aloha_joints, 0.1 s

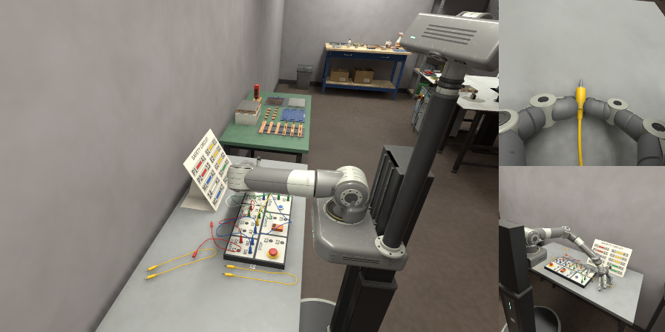R joints 3 93 -62 88 32 23 139, 382 -605 870, -31 -73 -61, -95 28 14, 5, tips 0 -16 158, 30 123 159, 0 11 161, -30 123 158. Torso joints 874. Base. Camera 303 886 1844, 10 -85 -51, -99 -13 2
[0.050, 1.620, -1.090, 1.542, 0.557, 0.405, 2.433, 0.03, 0.000, -0.016, 0.158, 0.030, 0.123, 0.159, 0.000, 0.011, 0.161, -0.030, 0.123, 0.158, 0.874, 0.000, 0.000, 0.000]

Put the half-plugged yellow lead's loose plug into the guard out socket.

[0.050, 1.626, -1.090, 1.539, 0.555, 0.410, 2.434, 0.00, 0.000, 0.004, 0.143, 0.030, 0.115, 0.165, 0.000, -0.022, 0.133, -0.030, 0.116, 0.164, 0.874, 0.000, 0.000, 0.000]
